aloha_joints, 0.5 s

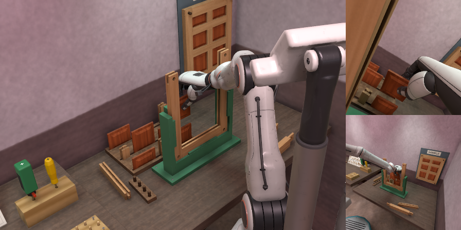R joints 52 26 98 71 38 -108, 620 -452 229, 36 -2 -93, 90 -27 35, 10, tips 21 53 178, 30 86 181, 5 83 180, -14 57 94, -30 56 85. Torso joints 430. Base. Camera -205 745 1133, 49 -67 -55, -83 -56 -5
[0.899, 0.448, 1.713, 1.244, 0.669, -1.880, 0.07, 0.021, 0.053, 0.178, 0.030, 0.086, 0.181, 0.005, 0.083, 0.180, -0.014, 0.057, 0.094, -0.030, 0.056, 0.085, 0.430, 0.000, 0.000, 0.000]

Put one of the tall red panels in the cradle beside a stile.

[0.974, 0.299, 1.860, 0.935, 0.786, -1.746, 0.00, 0.022, 0.078, 0.169, 0.029, 0.077, 0.178, 0.006, 0.072, 0.175, -0.014, 0.057, 0.094, -0.030, 0.056, 0.085, 0.430, 0.000, 0.000, 0.000]
